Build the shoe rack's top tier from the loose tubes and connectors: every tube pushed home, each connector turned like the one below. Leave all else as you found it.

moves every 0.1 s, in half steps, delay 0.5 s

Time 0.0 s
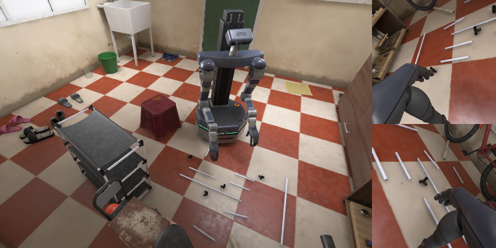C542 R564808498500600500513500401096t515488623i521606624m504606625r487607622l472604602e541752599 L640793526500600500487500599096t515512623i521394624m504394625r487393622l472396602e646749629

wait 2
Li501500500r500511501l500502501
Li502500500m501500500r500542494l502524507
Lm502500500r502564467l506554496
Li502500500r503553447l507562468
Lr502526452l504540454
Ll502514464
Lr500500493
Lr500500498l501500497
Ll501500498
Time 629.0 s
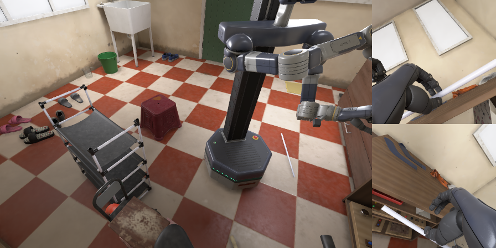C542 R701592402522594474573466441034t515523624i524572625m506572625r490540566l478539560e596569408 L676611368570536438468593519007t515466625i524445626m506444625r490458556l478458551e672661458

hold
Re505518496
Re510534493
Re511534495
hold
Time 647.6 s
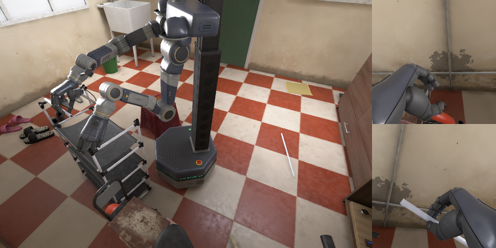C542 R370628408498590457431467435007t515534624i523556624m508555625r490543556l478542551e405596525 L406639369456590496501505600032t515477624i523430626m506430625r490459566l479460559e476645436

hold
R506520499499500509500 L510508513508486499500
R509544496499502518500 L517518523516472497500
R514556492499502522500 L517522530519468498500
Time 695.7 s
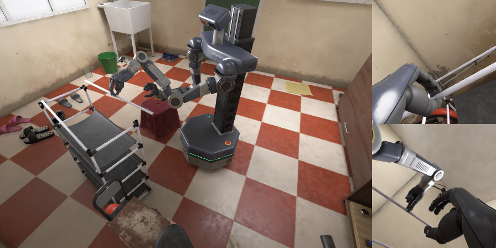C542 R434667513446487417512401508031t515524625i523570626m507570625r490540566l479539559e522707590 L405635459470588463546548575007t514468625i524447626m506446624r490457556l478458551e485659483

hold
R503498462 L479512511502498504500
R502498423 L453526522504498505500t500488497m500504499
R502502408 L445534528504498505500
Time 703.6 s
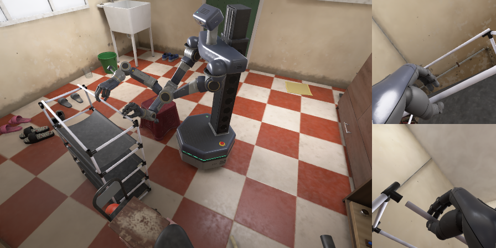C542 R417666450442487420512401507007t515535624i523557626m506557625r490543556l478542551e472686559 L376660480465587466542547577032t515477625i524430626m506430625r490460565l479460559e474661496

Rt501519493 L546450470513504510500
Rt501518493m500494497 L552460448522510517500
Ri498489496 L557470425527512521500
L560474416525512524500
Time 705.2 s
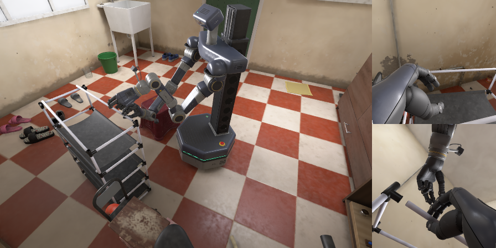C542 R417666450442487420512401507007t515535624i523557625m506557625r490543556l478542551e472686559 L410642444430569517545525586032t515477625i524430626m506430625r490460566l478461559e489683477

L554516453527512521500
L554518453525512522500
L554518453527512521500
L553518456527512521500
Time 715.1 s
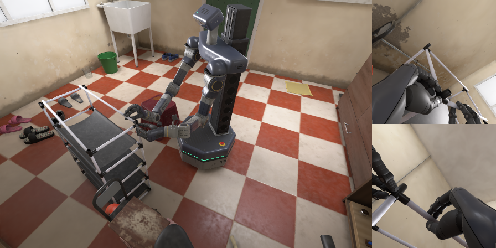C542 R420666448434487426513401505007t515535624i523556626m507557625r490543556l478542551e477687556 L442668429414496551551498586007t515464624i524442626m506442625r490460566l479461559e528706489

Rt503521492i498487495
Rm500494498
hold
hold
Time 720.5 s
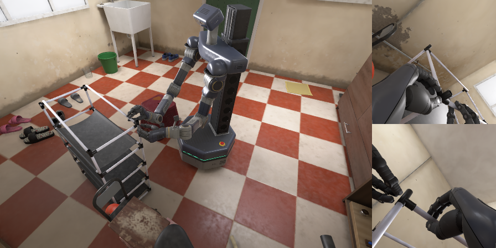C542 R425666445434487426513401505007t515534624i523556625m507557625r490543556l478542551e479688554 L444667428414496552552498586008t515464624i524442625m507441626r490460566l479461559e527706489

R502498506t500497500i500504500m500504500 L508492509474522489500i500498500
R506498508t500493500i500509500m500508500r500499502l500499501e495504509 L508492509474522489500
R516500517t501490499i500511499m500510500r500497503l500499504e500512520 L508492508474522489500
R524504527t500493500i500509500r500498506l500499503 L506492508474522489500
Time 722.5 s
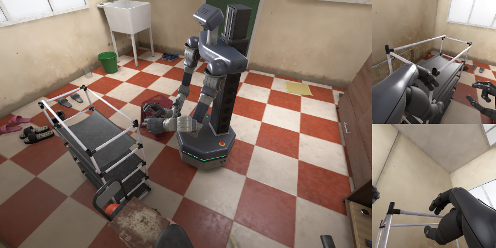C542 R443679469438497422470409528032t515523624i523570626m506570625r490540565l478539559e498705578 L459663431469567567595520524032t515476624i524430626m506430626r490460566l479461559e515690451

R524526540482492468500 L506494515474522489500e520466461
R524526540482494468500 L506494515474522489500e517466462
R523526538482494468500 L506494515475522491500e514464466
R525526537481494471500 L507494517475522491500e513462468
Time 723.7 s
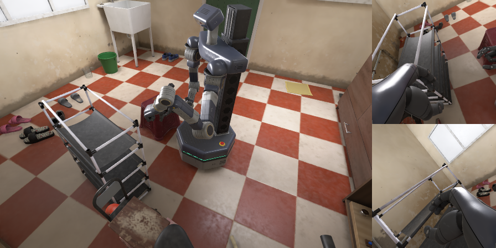C542 R459697493452504413417468545032t515523624i523570626m506570625r490540566l479539560e520706602 L464662438514597520595493469032t515476624i524430626m506430626r490460566l479461559e527669426

L501500502
hold
hold
hold
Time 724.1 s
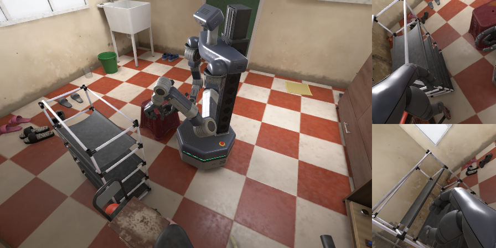C542 R465703502458503409409498542032t515523624i523570626m506570625r490540566l479539560e527704611 L466661440524597495587477456032t515476624i524430626m506430626r490460566l479461559e528659421

R501496502 L501494502
R501486502e503488501 L501486502e500486500
R501474502e502474499 L501474502e502474499
R501462502e502462499 L501460502e500462500
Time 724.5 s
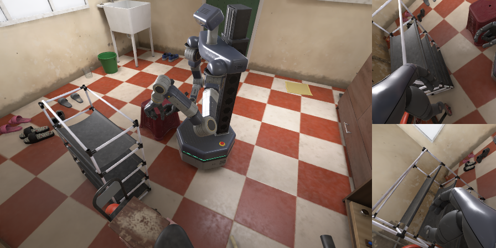C542 R466704503458502409409501542032t515523624i523570626m506570625r490540566l479539560e528703612 L466661441524597492586475455032t515476624i524430626m506430626r490460566l479461559e528658421

R501452502e500458500 L501450502e497454499
R501446502e500458500 L501446502e497450497
R501452502e500460500 L501452502e497456499
R501458502e500460500 L501458502e498460501
R501460502e500460500 L501458502e500460500
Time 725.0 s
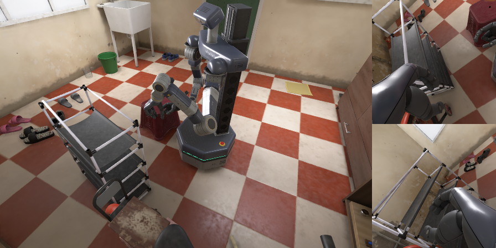C542 R466702503458502409409501542032t515523624i523570626m506570625r490540566l479539560e528700612 L466659441524597493586475455032t515476624i524430626m506430626r490460566l479461559e528655421

R501460502e500460500 L503458501e500460500
R501460502e500460500 L503458501e500460500
R501460502e500460500 L502460504e500462500
R501460502e500460500 L502462504e500462500
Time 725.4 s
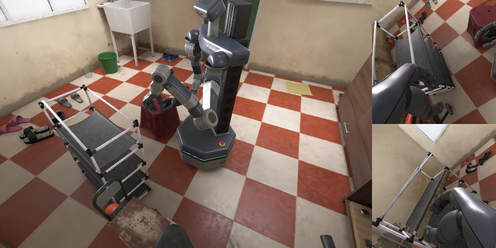C542 R466691503458502409409501542032t515523624i523570626m506570625r490540566l479539560e529691612 L466648441524597492586475455032t515476624i524430626m506430626r490460566l479461559e527645421

R501460502e500460500 L501462502e500462500
R501460502e500460500 L501460502e500460500
R501460502e499460498 L501458502e500460500
R501464502e499460498 L501462502e501462502
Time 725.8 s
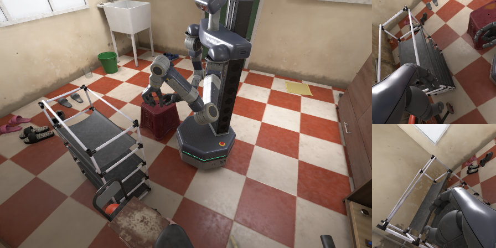C542 R466682503458502409409501542032t515523624i523570626m506570625r490540566l479539560e529682612 L466639440524597492586475455032t515476624i524430626m506430626r490460566l479461559e527636421

R501474502e499462498 L501474502e503472503
L502488504
hold
hold
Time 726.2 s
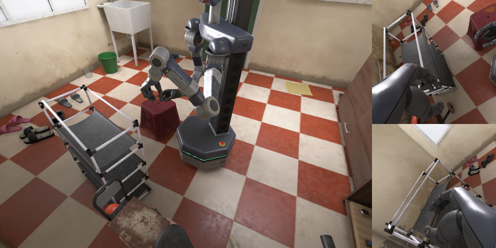C542 R466673503458502409409501542032t515523624i523570626m506570625r490540566l479539560e529673612 L466630441524597493586475455032t515476624i524430626m506430626r490460566l479461559e527628421

hold
hold
hold
B497498501
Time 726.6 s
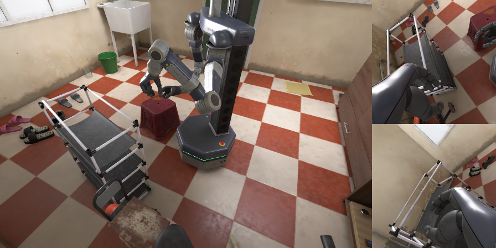C542 R466667503458502409409501542032t515523624i523570626m506570625r490540566l479539560e529666612 L466624441524597492586475455032t515476624i524430626m506430626r490460566l479461559e528622421

B492493503
R503498503500500500500 L503496503 B485488507
B478483511
B472478513
B466474516
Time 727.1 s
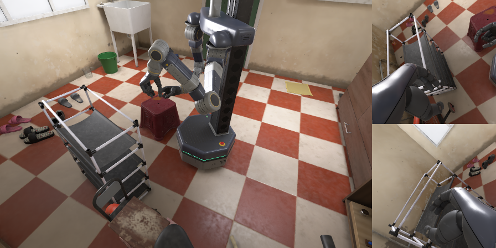C542 R466667503458502409409501542032t515523624i523570626m506570625r490540566l479539560e529666612 L466624441524597492586475455032t515476624i524430626m506430626r490460566l479461559e528622421

B461470518
B457466520
B454463522
B451461524
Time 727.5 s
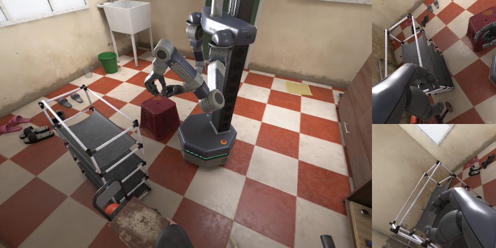C542 R471668507460502408408501540032t515523624i523570626m506570625r490540566l479539560e532666618 L473625445525597493586475456032t515476624i524430626m506430626r490460566l479461559e535622427

B448458525
B446457526
B445456527
B446457526
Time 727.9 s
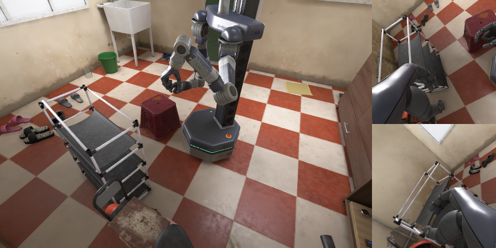C542 R485667520465502406406501535032t515523624i523570626m506570625r490540566l479539560e540666634 L490624458525597494589475461032t515476624i524430626m506430626r490460566l479461559e553622443

B447457526
B448458525
B450460524
B453463522
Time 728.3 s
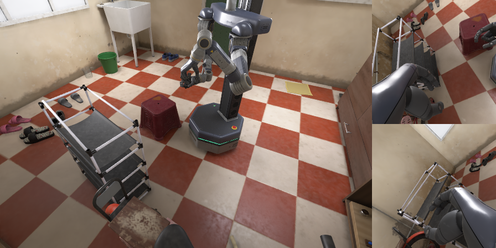C542 R504667540472502404404501528032t515523624i523570626m506570625r490540566l479539560e550666657 L514624478525597496591475468032t515476624i524430626m506430626r490460566l479461559e577622468

B456466521
B461469519
B466473516
B471478514
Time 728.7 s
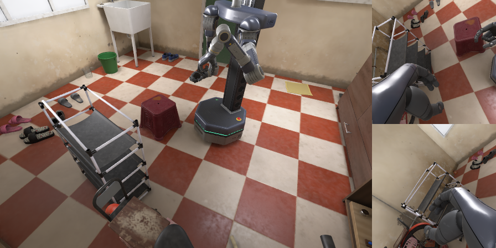C542 R522667561480502402402501520032t515523624i523570626m506570625r490540566l479539560e558666681 L536624501525597498594475476032t515476624i524430626m506430626r490460566l479461559e600622496

B477483511
B484488508
B490492505
hold
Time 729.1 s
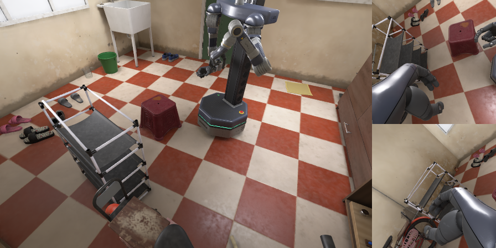C542 R535667580486502401401501514032t515523624i523570626m506570625r490540566l479539560e563666702 L553624521525597500595475482032t515476624i524430626m506430626r490460566l479461559e618622519

B500497500
B502494501
B502489502
B503484503
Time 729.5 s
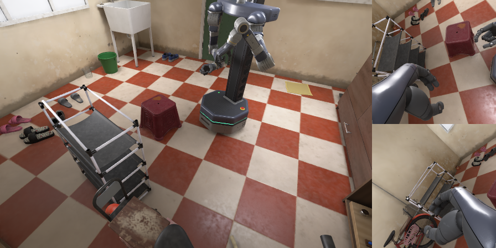C542 R542667590490502401401501510032t515523624i523570626m506570625r490540566l479539560e566666713 L562624532525597500596475485032t515476624i524430626m506430626r490460566l479461559e626622532

B503480504
B504476506
B505472506
B505467507
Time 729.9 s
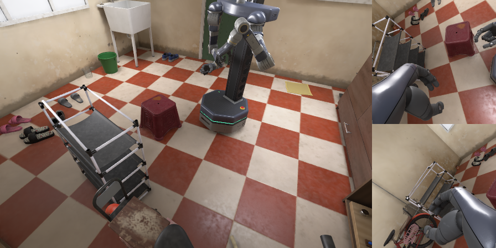C542 R542667591490502401400501510032t515523624i523570626m506570625r490540566l479539560e565666715 L562625532525597501596475485032t515476624i524430626m506430626r490460566l479461559e626622535

B506464507
B507460508
B508456509
B508453510
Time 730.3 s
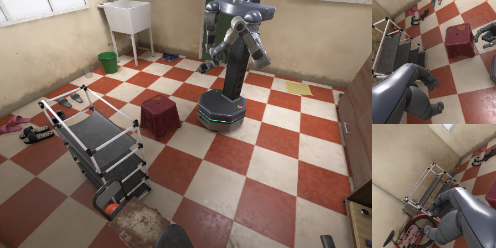C542 R536667597492502400400501509032t515523624i523570626m506570625r490540566l479539560e558666721 L558624538525597501596475487032t515476624i524430626m506430626r490460566l479461559e622622541

B509450511
B509447511
B510443512
B511441512
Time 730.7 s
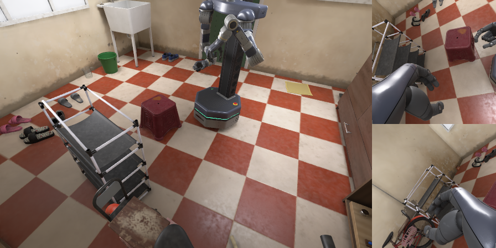C542 R528667605493502400400501507032t515523624i523570626m506570625r490540566l479539560e546666731 L550624547525597502596475488032t515476624i524430626m506430626r490460566l479461559e613622552

B511438513
B511436513
R501498502 B512434514
B513432514
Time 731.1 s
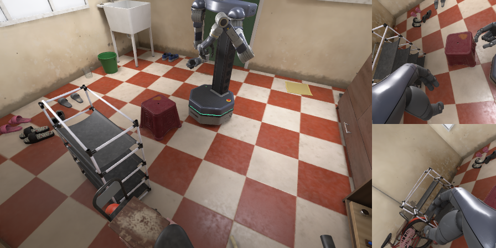C542 R512667619497502400400501503032t515523624i523570626m506570625r490540566l479539560e528666744 L537624562525597503596475492032t515476624i524430626m506430626r490460566l479461559e601622568

B513430515
B513429515
B513428515
B513428515
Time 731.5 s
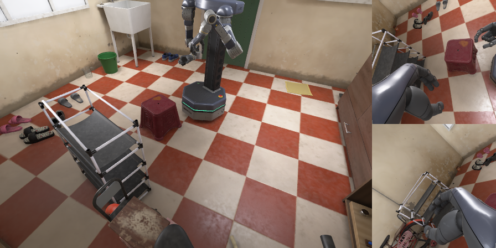C542 R494667635501502400400501499032t515523624i523570626m506570625r490540566l479539560e505666761 L521624579525597504597475496032t515476624i524430626m506430626r490460566l479461559e585622588

B513427516
B513427516
B513426515
B513426515
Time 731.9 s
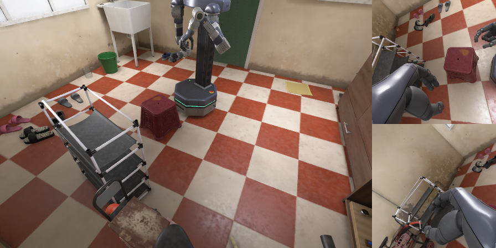C542 R476667649505502400400501495032t515523624i523570626m506570625r490540566l479539560e478666777 L505624595525597505597475499032t515476624i524430626m506430626r490460566l479461559e566622608

B513427515
B513428515
B513429515
B513431515
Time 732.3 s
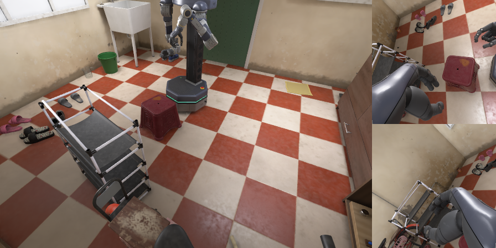C542 R453667666510502400400501490032t515523624i523570626m506570625r490540566l479539560e449666794 L485624613525597506597475504032t515476624i524430626m506430626r490460566l479461559e545622629

B512432514
B512433514
B511435514
B511438513
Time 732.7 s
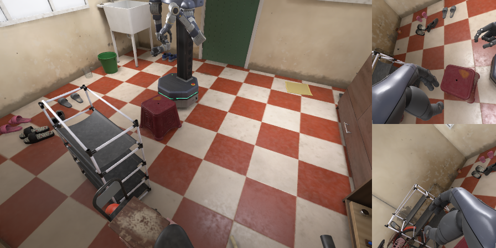C542 R429667682514502401401501486032t515523624i523570626m506570625r490540566l479539560e419666809 L463624630525597507596475508032t515476624i524430626m506430626r490460566l479461559e523622649

B511441512
B510443512
B509446512
B509449511
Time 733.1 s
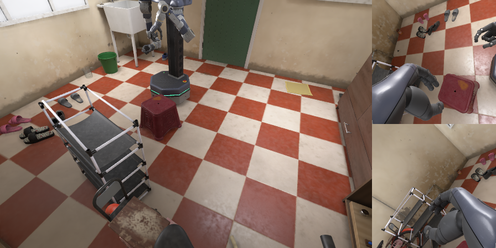C542 R403667697519502402402501481032t515523624i523570626m506570625r490540566l479539560e391666822 L440624647524597508596475513032t515476624i524430626m506430626r490460566l479461559e501622667

B509453510
B508456509
B507459508
B506463508
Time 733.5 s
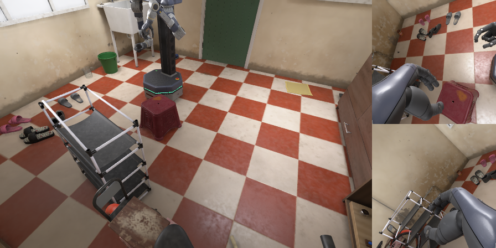C542 R383667708523502403403501477032t515523624i523570626m506570625r490540566l479539560e365666833 L421624659524597509595475517032t515476624i524430626m506430626r490460566l479461559e482622682

B505467507
B505471506
B505475505
B504480504
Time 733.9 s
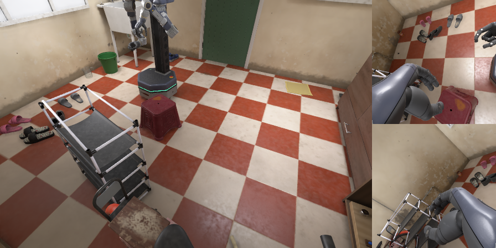C542 R368667715526502403403501474032t515523624i523570626m506570625r490540566l479539560e345666840 L408624668524597510595475520032t515476624i524430626m506430626r490460566l479461559e466622693

B502484503
B502488503
B501493502
B501497501
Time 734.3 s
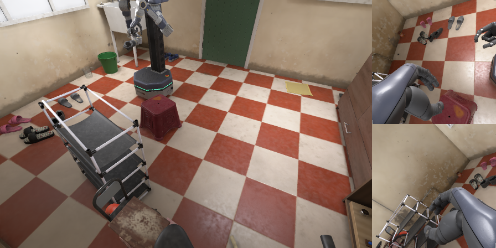C542 R354667722528502404404501472032t515523624i523570626m506570625r490540566l479539560e330666845 L395624675523597510594475522032t515476624i524430626m506430626r490460566l479461559e454622701

hold
hold
hold
hold
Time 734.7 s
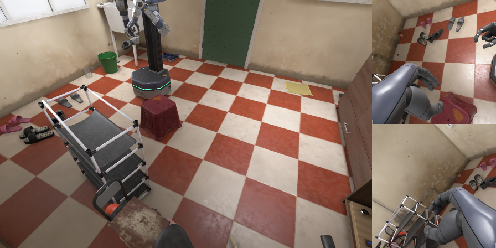C542 R348667724529502404404501471032t515523624i523570626m506570625r490540566l479539560e323666847 L390624678523597510594475523032t515476624i524430626m506430626r490460566l479461559e449622704

B501500500
B504499502
B509498504
B514497506
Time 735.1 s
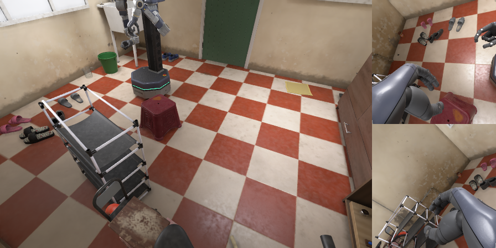C542 R348667724529502404404501471032t515523624i523570626m506570625r490540566l479539560e322666848 L389624678523597511594475523032t515476624i524430626m506430626r490460566l479461559e448622705

B519496507
B524495509
B529494511
B533493513
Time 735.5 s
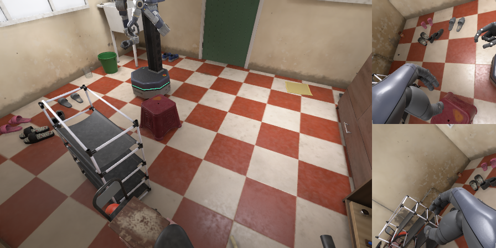C542 R347667724530502405404501470032t515523624i523570626m506570625r490540566l479539560e321666847 L389624678523597511594475524032t515476624i524430626m506430626r490460566l479461559e448622704

B537492515
B541491516
B545490518
B549490519
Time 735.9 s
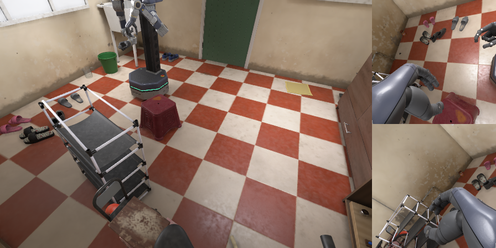C542 R343667716532502405405501468032t515523624i523570626m506570625r490540566l479539560e315666840 L386624671523597511593475526032t515476624i524430626m506430626r490460566l479461559e444622700

B553489521
B556489522
B559488523
B561487524
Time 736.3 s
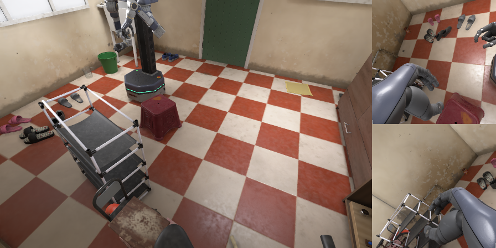C542 R335667702536502407407501464032t515523624i523570626m506570625r490540566l479539560e303666825 L380624659522597512592475530032t515476624i524430626m506430626r490460566l479461559e438622691

B564487525
B566487526
B567487526
B569486527
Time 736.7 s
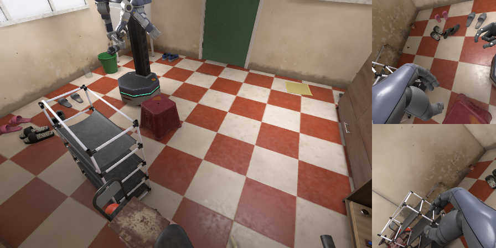C542 R326667682542502409409501458032t515523624i523570626m506570625r490540566l479539560e286666803 L374624642522597514590475536032t515476624i524430626m506430626r490460566l479461559e429622678

B570486527
B570486528
B570486528
B571486528
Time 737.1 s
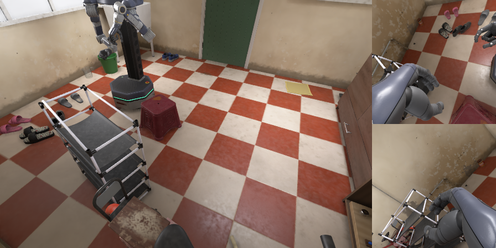C542 R318667660548502412412501452032t515523624i523570626m506570625r490540566l479539560e267666775 L368624623521597515587475542032t515476624i524430626m506430626r490460566l479461559e420622661

B571486527
B570486527
B568487527
B566487526
